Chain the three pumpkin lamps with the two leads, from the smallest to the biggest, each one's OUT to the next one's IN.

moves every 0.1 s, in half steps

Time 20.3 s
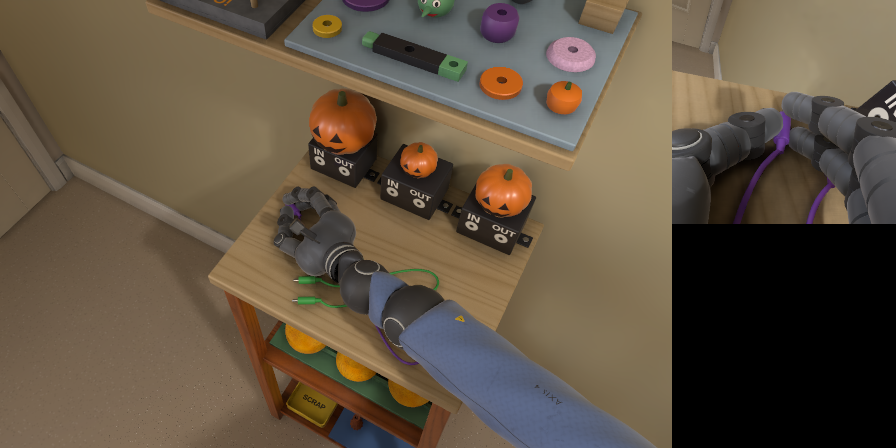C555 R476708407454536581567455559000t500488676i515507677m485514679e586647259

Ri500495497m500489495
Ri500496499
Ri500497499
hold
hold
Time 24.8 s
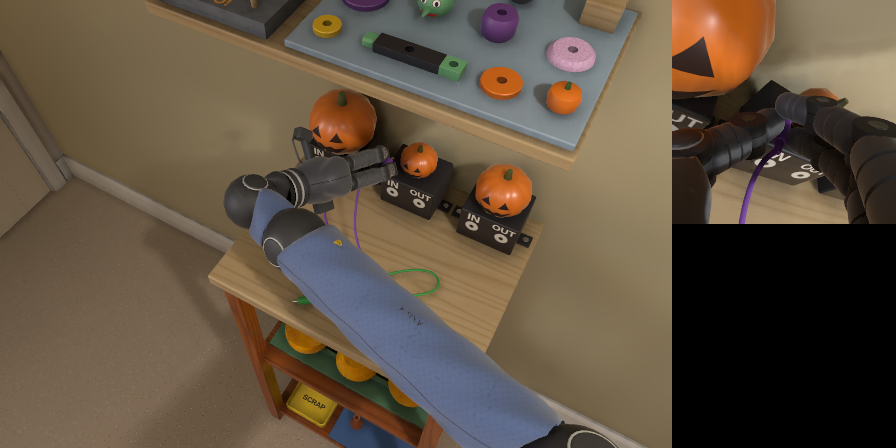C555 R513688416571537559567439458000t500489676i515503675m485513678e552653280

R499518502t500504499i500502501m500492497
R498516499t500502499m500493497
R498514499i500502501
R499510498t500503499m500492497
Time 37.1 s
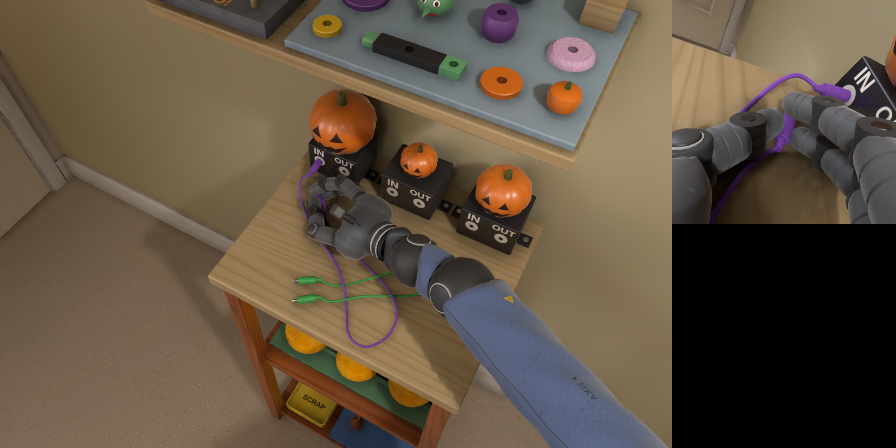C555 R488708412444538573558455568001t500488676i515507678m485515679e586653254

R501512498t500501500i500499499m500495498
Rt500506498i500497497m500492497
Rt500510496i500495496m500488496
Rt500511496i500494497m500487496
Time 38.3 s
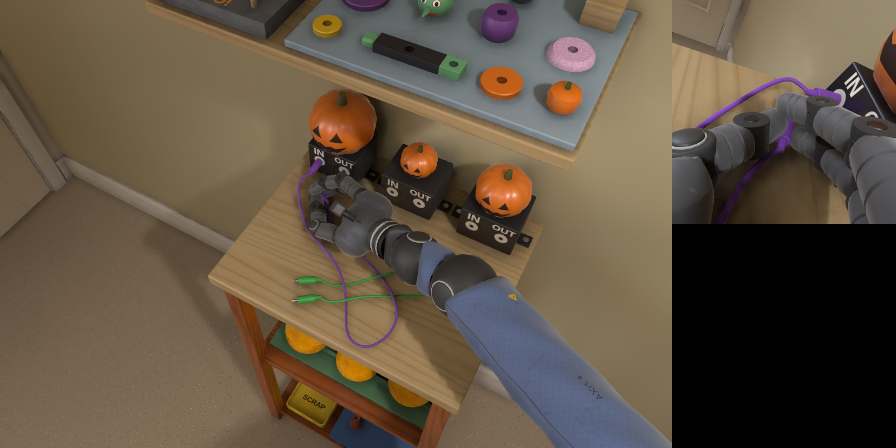C555 R489705412446538575559454566000t500491676i515503676m485515679e588652253

R505442485502522499500t500504499i500499500m500491497
R505452483502528499500t500503499m500492497
R508466481503532497500
R510478482503536497500t500505497m500491496
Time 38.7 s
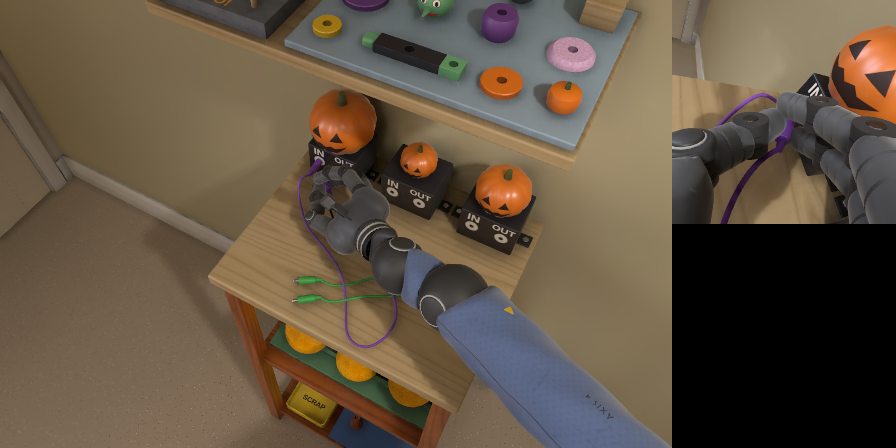C555 R491695409462537585570452552000t500490676i515504677m485515680e592652250

R510486482501536498500t500506497i500497499m500490496e492518498
R508494481501536498500t500508496i500497498m500489496e489518501
R508494481501538496500t500509496i500496498e482522505
R508498481501538496500t500510496i500495498m500488496e476524510
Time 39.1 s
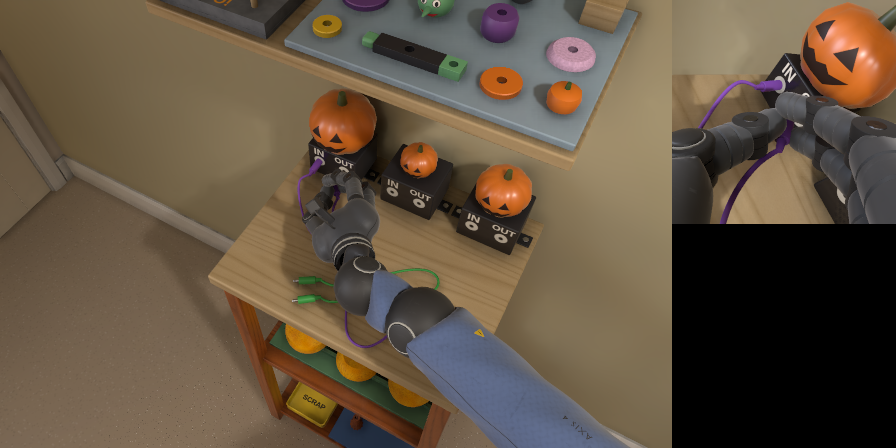C555 R494693405487537592581451531000t500490676i515503676m485515679e590656249

R508498481501536496500i500495498m500487495e473522515
R508500481501536496500e471518519
R509498484501538498500e467510526
R509500484501538498500
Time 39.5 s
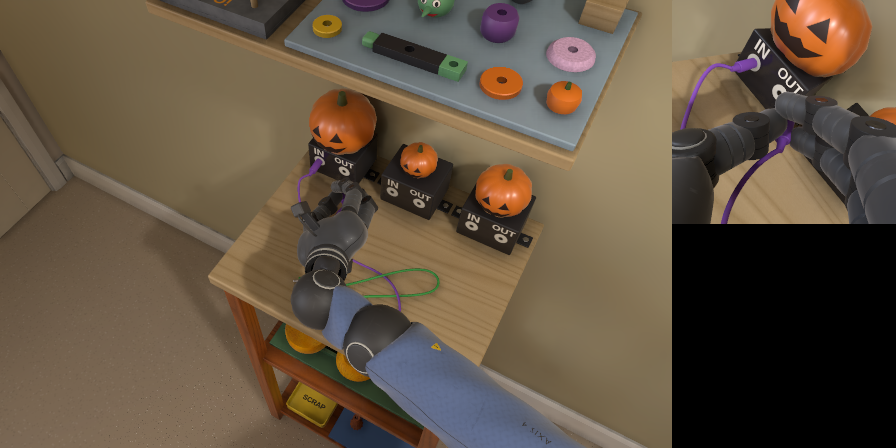C555 R498693401513537592586450508000t500491676i515503677m485515680e584659253

R509500484501538496500
R508500486501538496500
R508500486499538496500
R508502486499538496500
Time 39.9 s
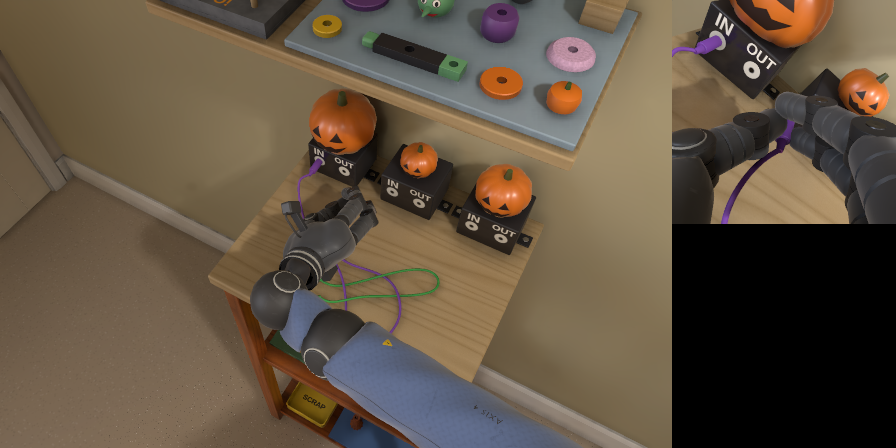C555 R501693398538537585584448485000t500491676i515503677m485515680e577655263

R508502486499536496500
R508498488499532498500
R507498490499530498500
R505500491499524498500
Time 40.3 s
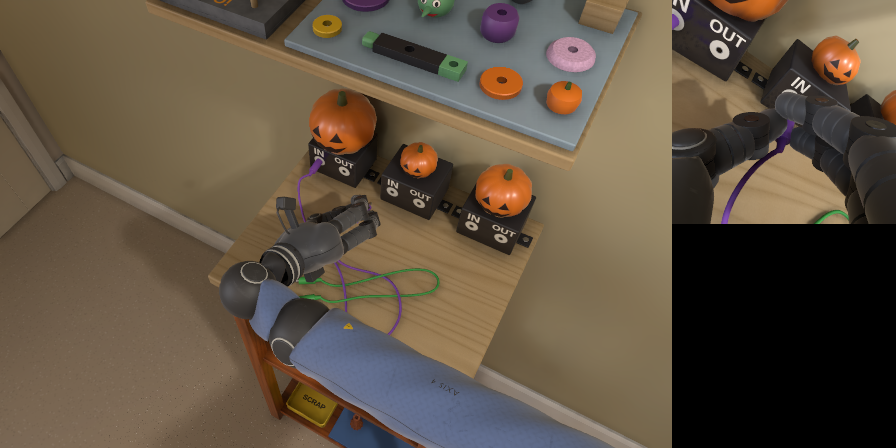C555 R504694394558536573577447465000t500491676i515503676m485515680e568650271

R504500493499518498500
Rt500508496i500496498m500488495
Rt500505498i500499499m500491496
Rt500503499m500492497
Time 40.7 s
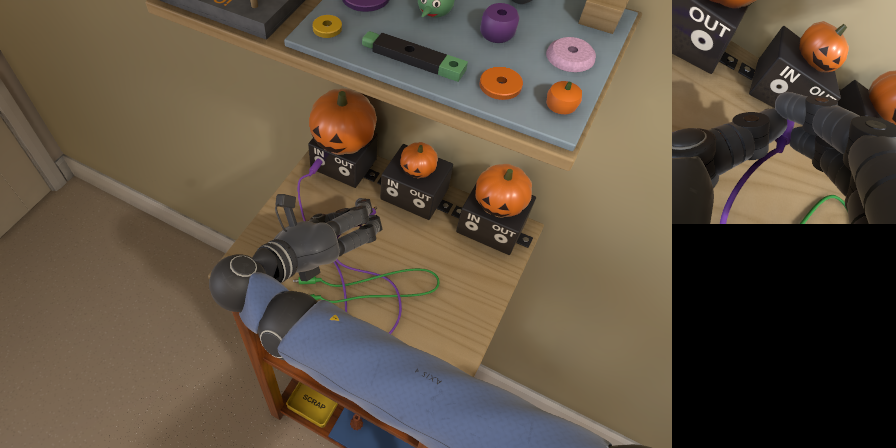C555 R505694394563536568574446460000t500491676i515503676m485515679e565649274

hold
R496496501500502500500t500504498i500499500
R497488511499504498500
R499478525495506496500
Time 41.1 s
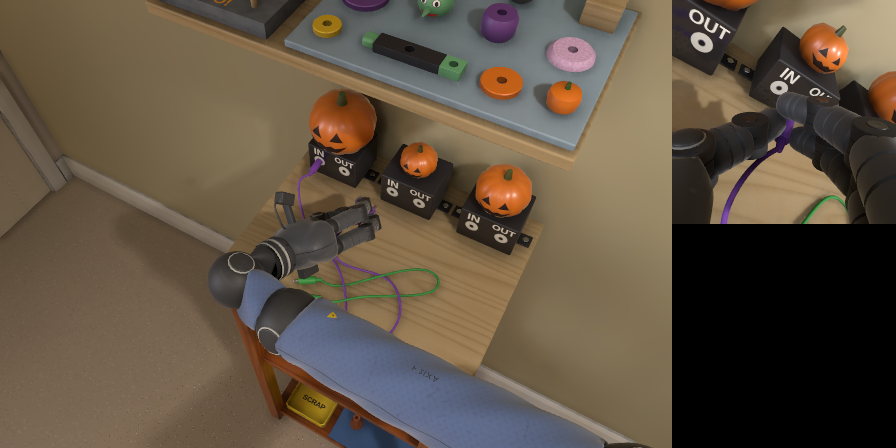C555 R505694395565536567573445459000t500490676i515504677m485515679e564650275

R503466540493508494500
R505462552492508493500
R512466558493506494500
R520476558495504496500t500506498i500498499m500491497
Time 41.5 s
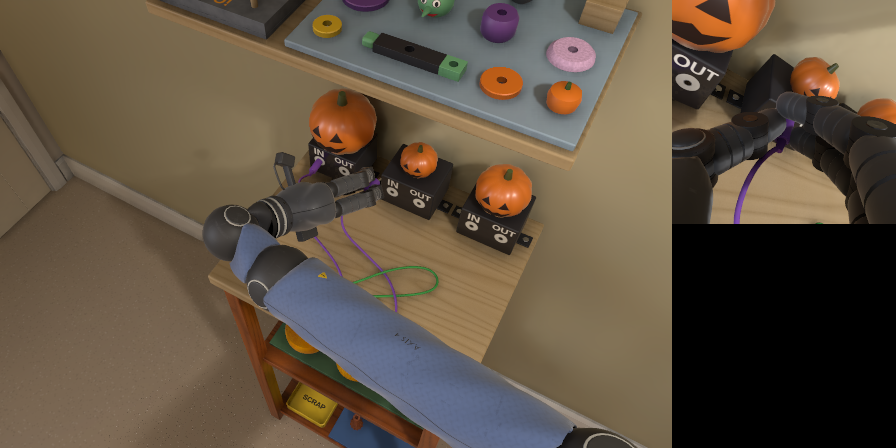C555 R507687406570537561568440458000t500490676i515503677m485515679e556651279

R524488553t500507497i500497498m500490496
R523500542t500508497i500496498m500489496
R516508530t500509496i500496498m500488495
R511514520t500510496i500495498m500487495
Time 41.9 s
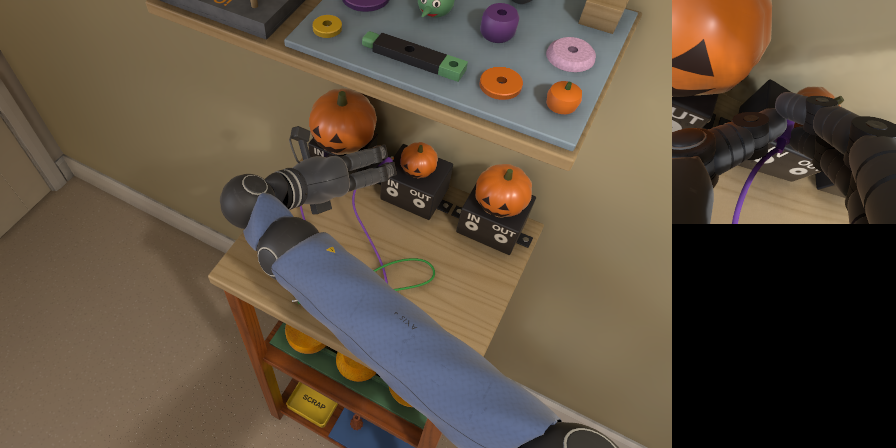C555 R513687415571538560568439458000t500491676i515503676m485515679e551653280

R506518508501500498500t500508496i500496498m500488495
R500518500t500505498i500499500m500491497
R498516499t500504499m500492497
R498514499
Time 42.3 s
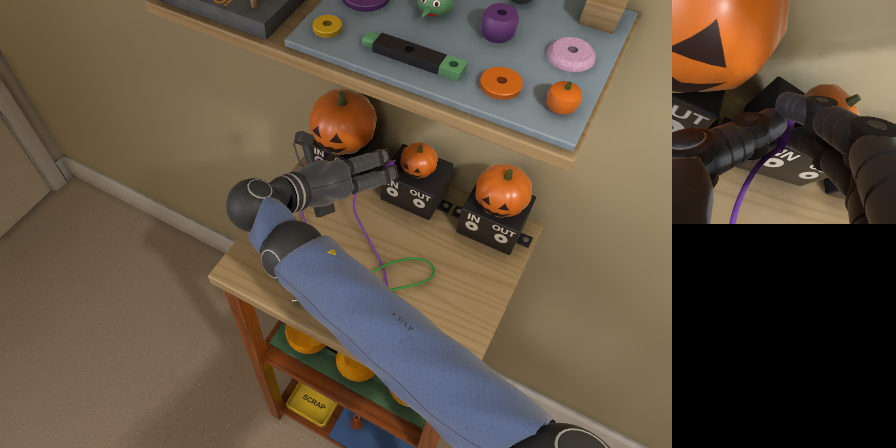C555 R514691417571537560567439458000t500491676i515503677m485515680e550654280

R499510498
R499510498t500504498m500489496
Rt500505498i500497499m500487496
Rt500506497i500496498m500485495
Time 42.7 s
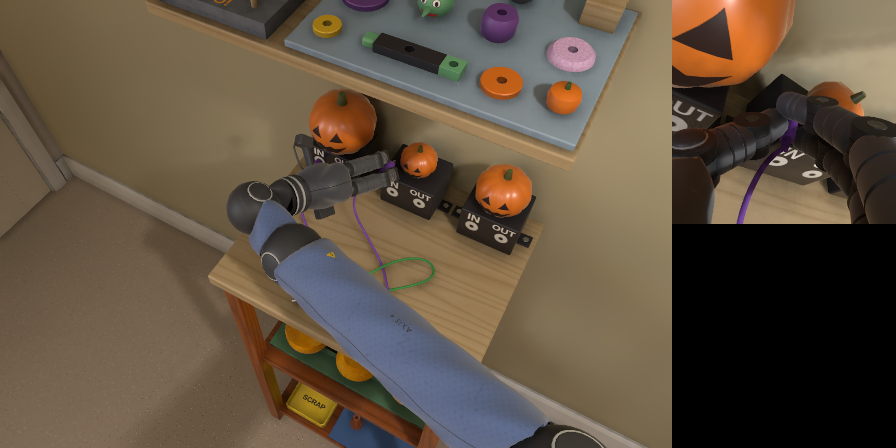C555 R513692417571537560567439458000t500492676i515504677m485517680e550654280

R499496498t500507497i500495498
R499484498t500508496i500494497m500483494
R497474491
R494468479t500506497i500497498m500488495
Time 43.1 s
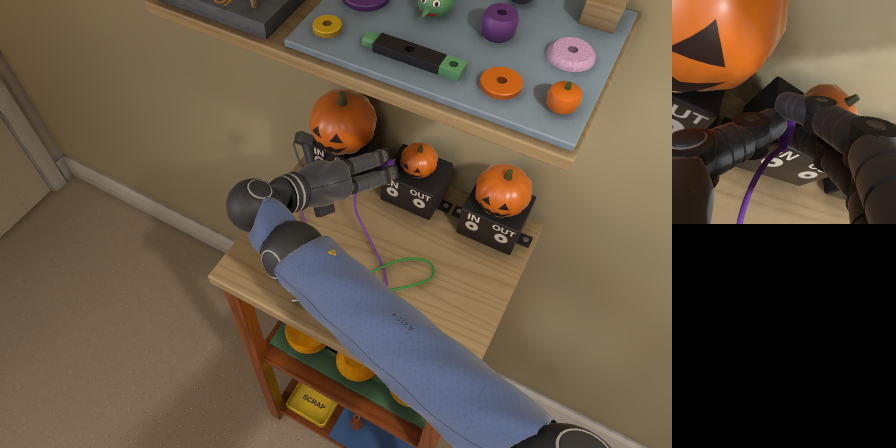C555 R513690416571537560567439458000t500491676i515502676m485516680e551653280

R493472460t500503499i500499500m500491497
R494482442i500500501
R505492426502498501500t500505498i500499500m500490497
R520500418503498503500t500507497i500498499m500489496e568500462
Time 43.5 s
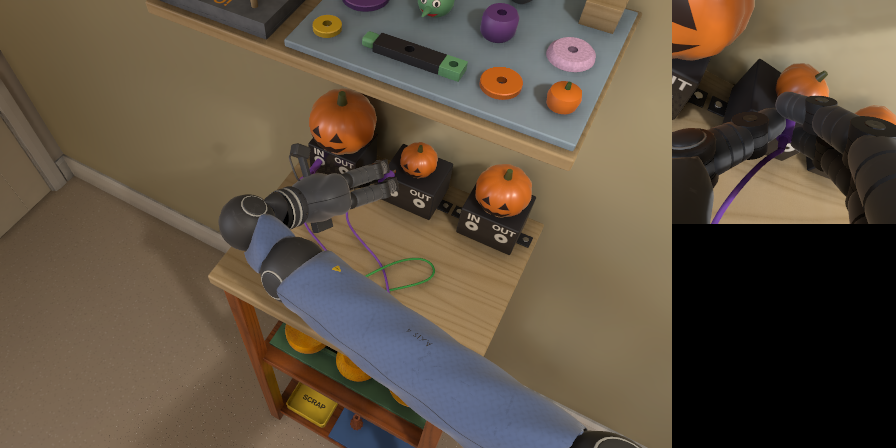C555 R513686404570537561568440459000t500490676i515503677m485516680e560650276

R540504422505498504500t500508496i500497498e577502452
R555506429505496504500t500509496i500496498m500488495e583498445
R564506433505494506500t500510496i500496498m500487495
R568506439507494506500t500510495i500495497m500486494
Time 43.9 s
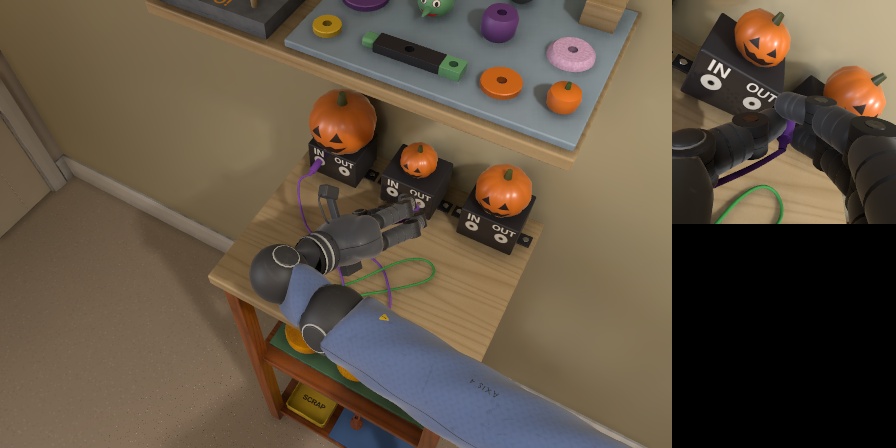C555 R524687388566537565572444459000t500490676i515502677m485516680e579648264

R573508443507494506500
R574510447507494506500
R574518449507494506500t500507497i500498499m500489495
R571522452507494506500t500504499i500500501m500491497
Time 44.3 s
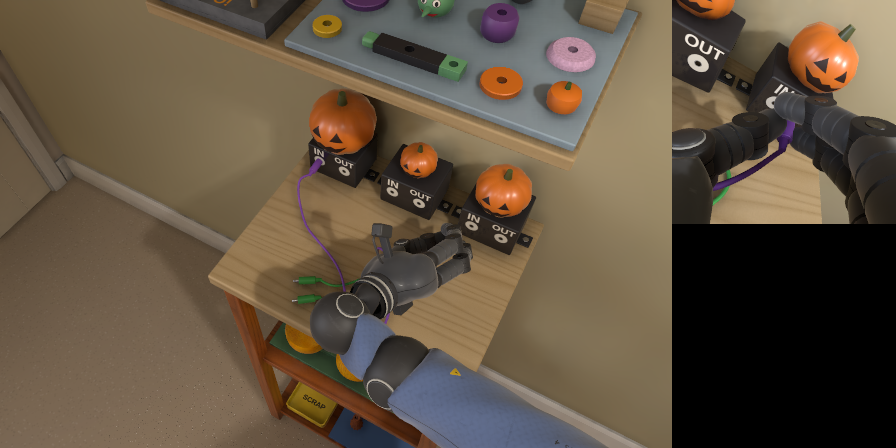C555 R540691376561537570577450460000t500490676i515502676m485515680e596644249

R558530461505494506500
R543536475505496504500
R524536488i500499499
R511526497500498500500
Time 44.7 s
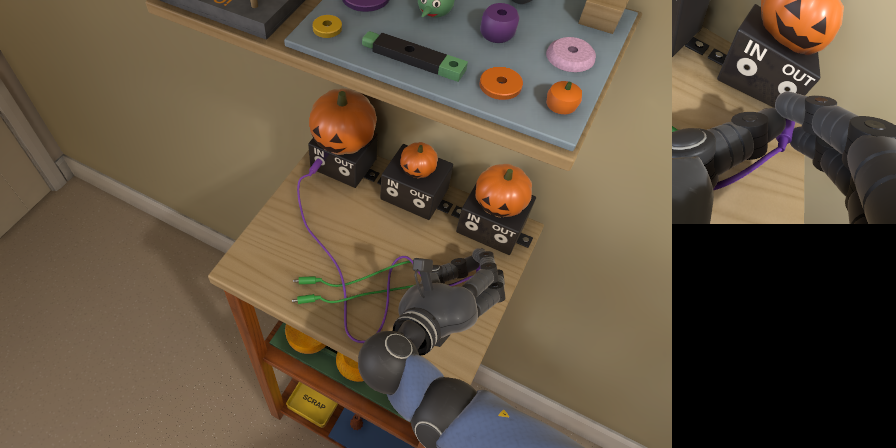C555 R550698370558536574579454460000t500490676i515503677m485516680e604640241

R501516498
hold
hold
hold
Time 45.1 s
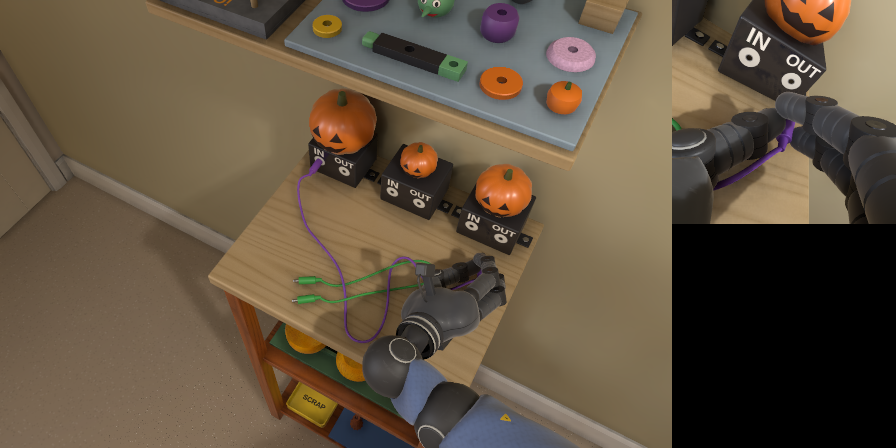C555 R551701370557536574580454461000t500490676i515503677m485516680e605641240

hold
R507498512500496500500t500508497i500497499m500488496
R517500528500492500500t500511495i500495497m500486494e508528473
R522500532500492500500t500512494i500494497m500485494e506532473
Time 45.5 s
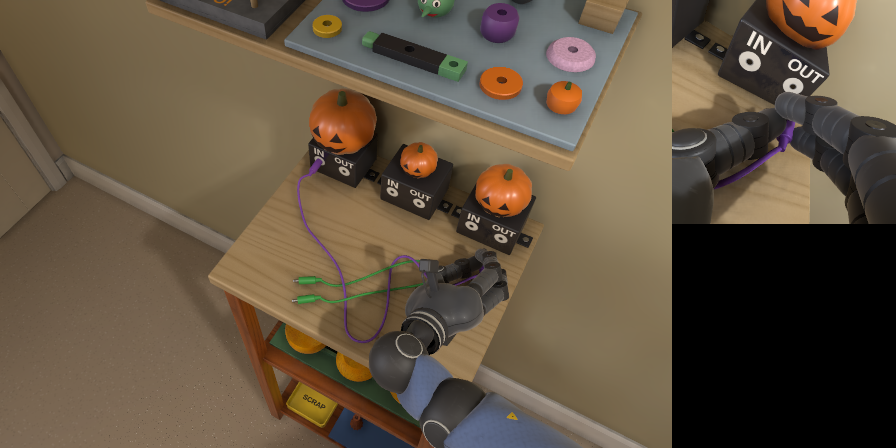C555 R553701373555536575581454463000t500490676i515502676m485515680e605643237

R518498530500494500500t500514493i500492496m500483493
R512500522500496500500t500516492i500491496m500481492
R509496517t500515493
R505494512t500512494i500494497m500484493
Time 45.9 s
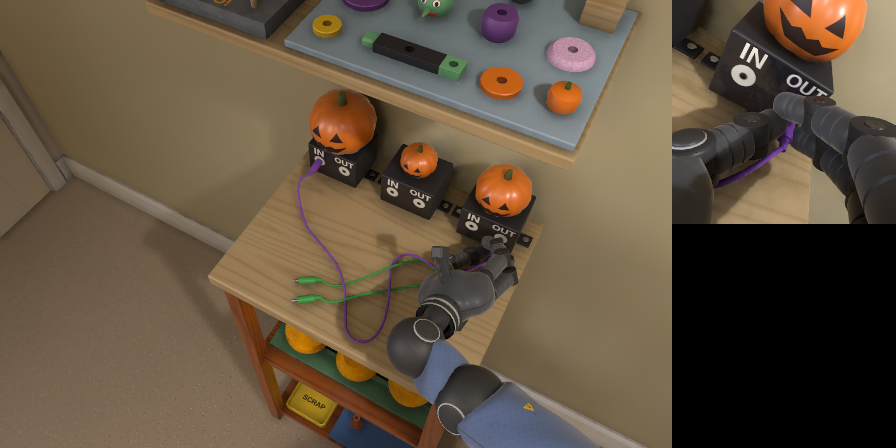C555 R557701379553536577582454466000t500491676i515501676m485515680e605648235

R502496507t500510496i500496499m500486495
R501498504
R501498504i500496498
R501496504
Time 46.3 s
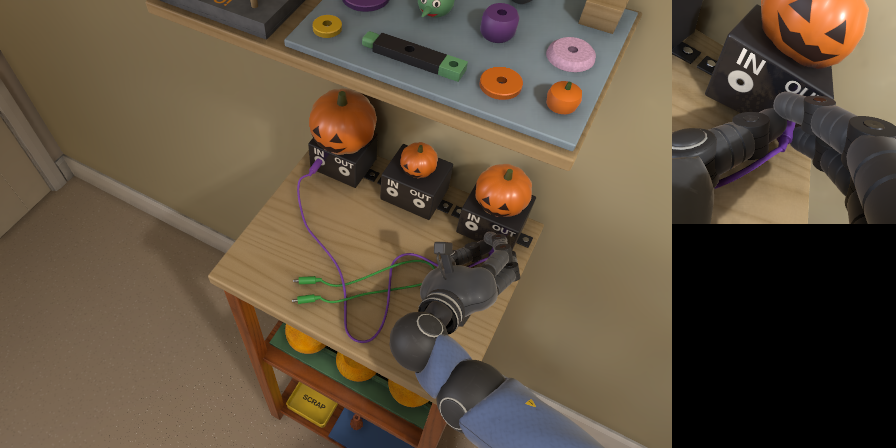C555 R557701380553536577582454466000t500491676i515502677m485515680e605649235

R501496504t500512495i500495497m500484494
R501498504t500514493i500493496m500483493
R502498507t500516492i500491496m500481492
R502496507t500518491i500489495m500479491
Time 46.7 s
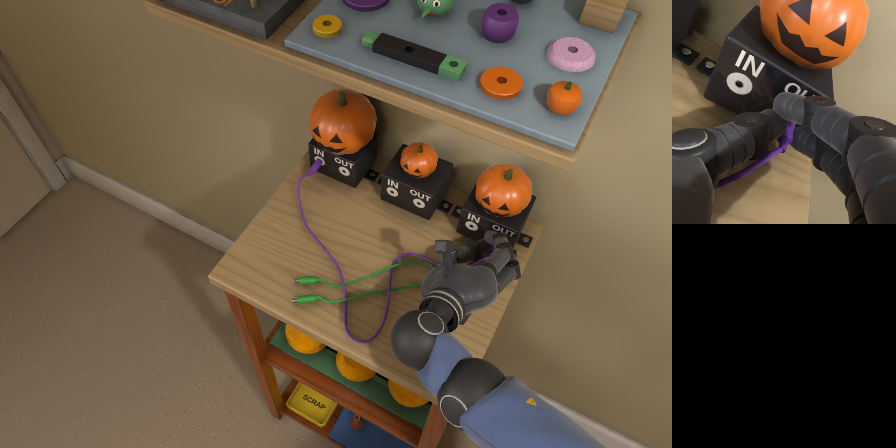C555 R558701381553537577582454466000t500491676i515501676m485515680e604650234

R502496507t500520489i500488494m500477490
Rt500522488i500486493m500475489
hold
hold
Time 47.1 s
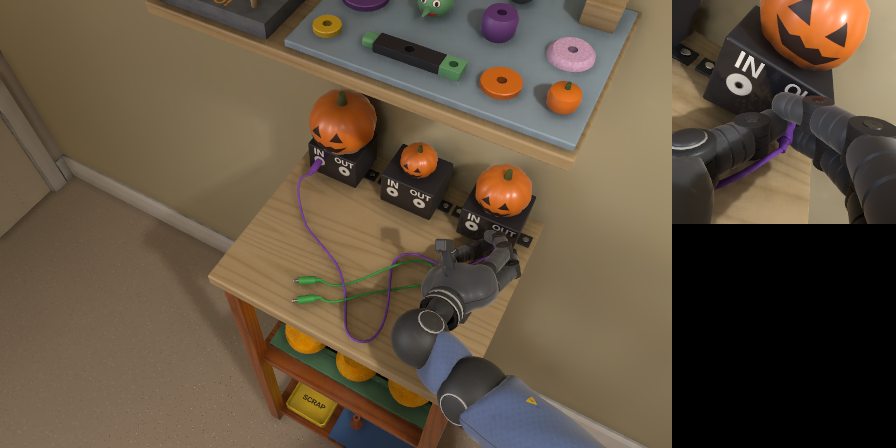C555 R558701381553537577582454466000t500492675i515500676m485515680e604650234

R502496507t500523488
R503496509
R505496512
R505496512502498499500
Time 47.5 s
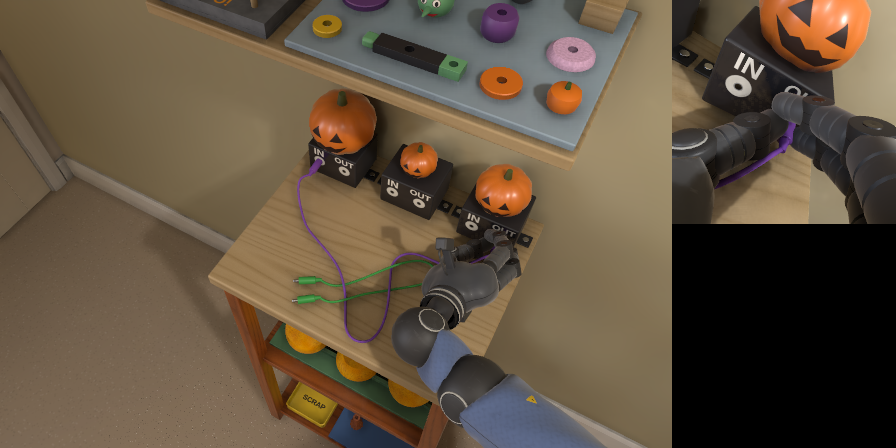C555 R558701382553537577582454466000t500492675i515500676m485515680e604651235

R503498509
R505496510
hold
R505496512
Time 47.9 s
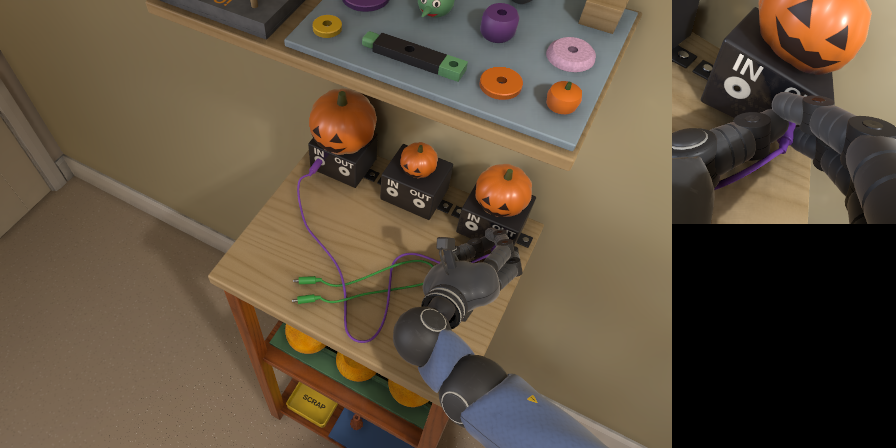C555 R559701382553536577582453466000t500492675i515500676m485515680e604650235

R507498512
R507496512
R506496514
hold
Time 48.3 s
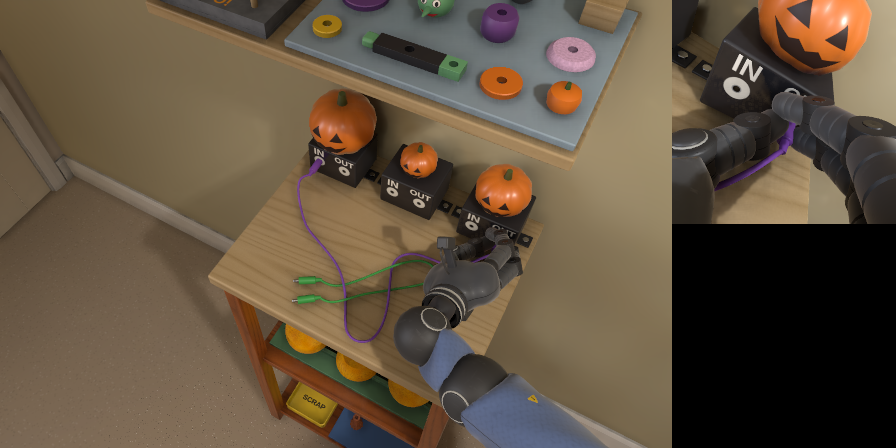C555 R559701382553536577582453466000t500492675i515500676m485515679e604651235

hold
R504498507t500518491i500490495m500478491
R503498505t500513494i500493497m500482493
R502498501t500510496i500496498m500485495
R501498498t500508496i500497498m500486495
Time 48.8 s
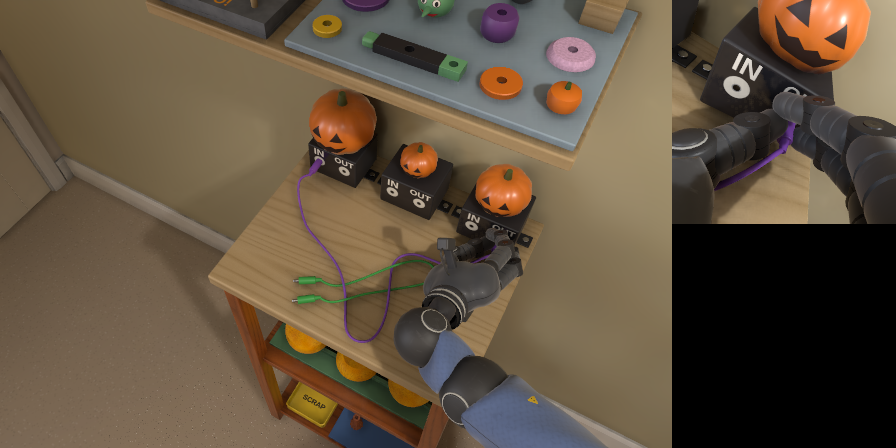C555 R559701382552536577582454466000t500491676i515501676m485516680e604650235

R501498498t500507497i500498499m500487496
R499498498t500506497i500498499m500488496
R499498498500500500500t500506498i500499500m500489496
Rt500505498
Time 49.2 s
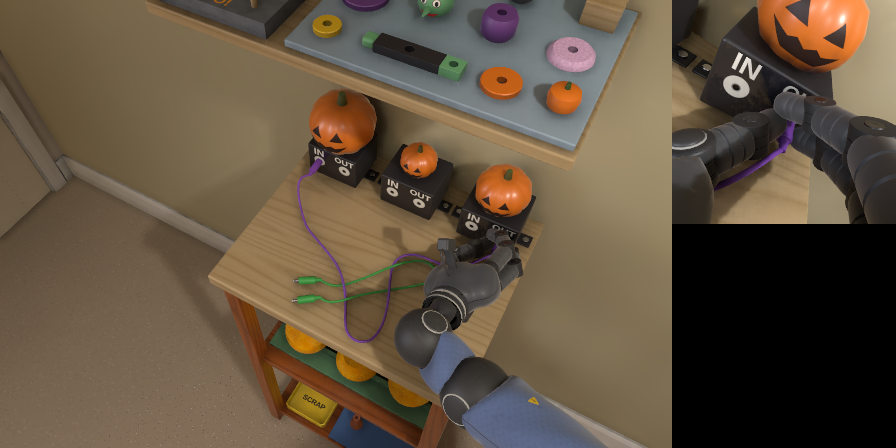C555 R559701382552536577582454466000t500491676i515502677m485516680e604650234

hold
Rt500505498i500499499m500490496
Rt500504498i500500499
R499496498t500499499i500506500m500495497
R497492497t500490500i500516502m500504498
R495486496t500484501i500520502m500510499
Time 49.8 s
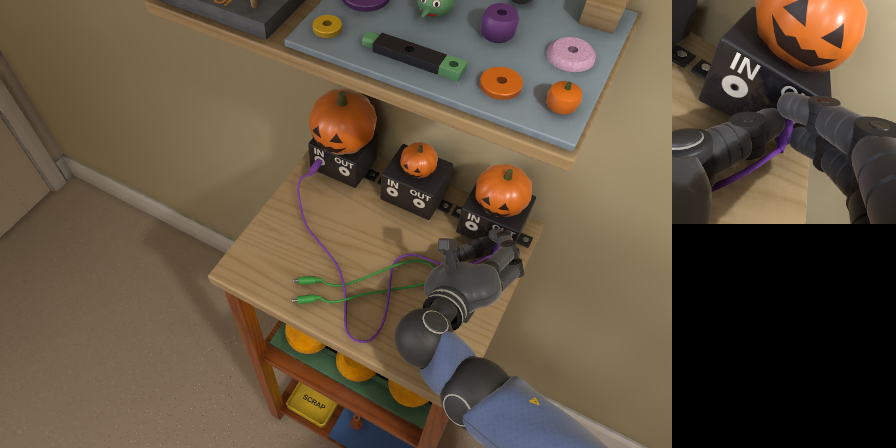C555 R559701382552536577582454466002t500487676i515507677m485515679e605650234

R490476493t500484501i500518502m500511500
R483462487500498500500t500491500i500514500m500508500
R475454480500494500500i500507500m500503500
R467462478500482500500i500502500e520502466
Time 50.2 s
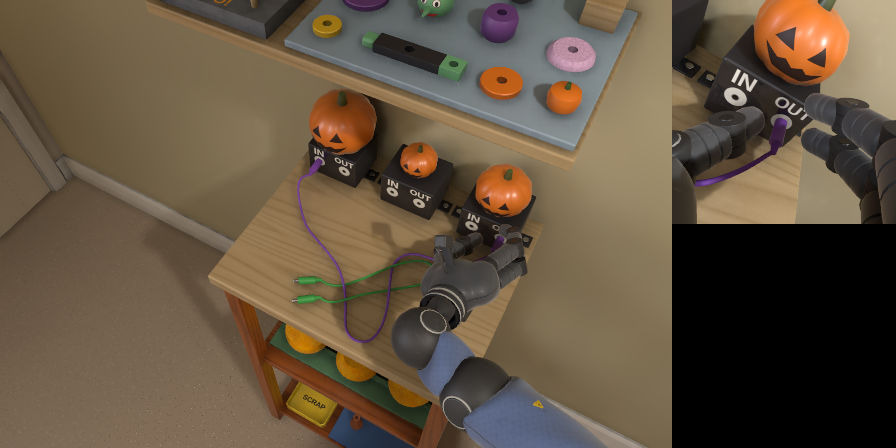C555 R556694379551536578583454468030t500473676i515526678m485526678e606650232

R463474478502470501500
R463486478501464502500
R462490480501462502500
R461492482499462502500e531494447
